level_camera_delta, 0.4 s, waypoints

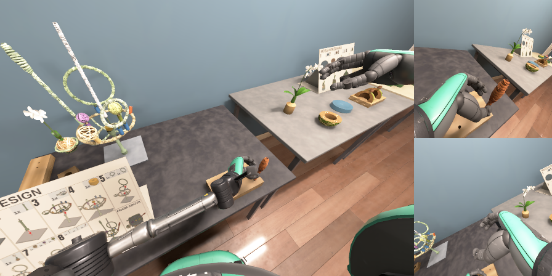R 308 156 357, -83 54 15, 17 0 99, 53, tips 15 13 124, 24 81 125, 7 81 125, -10 40 66, -21 39 59. L 191 498 314, 80 58 18, 19 3 -98, 31, tips 15 -24 124, 24 -70 125, 6 -70 125, -10 -40 66, -21 -39 60. Base. Head -10 42. Camera 642, 1 72 70, 100 -1 0

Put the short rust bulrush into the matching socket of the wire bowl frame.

R500500500500500500501t500500500i500500500m500500500r500500500l500500500 L523517505501499498490t501492498i500503499m500505499r500500499l501500499
